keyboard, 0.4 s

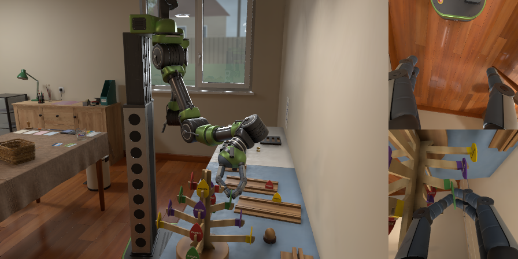R 111 400 815, -9 73 -68, 99 -2 -16, 0, tips 0 -6 144, 12 8 146, -12 7 146. L -154 517 2047, 0 100 0, -100 0 5, 126, tips 0 75 145, 12 -74 147, -12 -74 147. Base. Camera 1404, 0 24 97, 100 0 0

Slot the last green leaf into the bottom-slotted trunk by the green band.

R> a2 f9
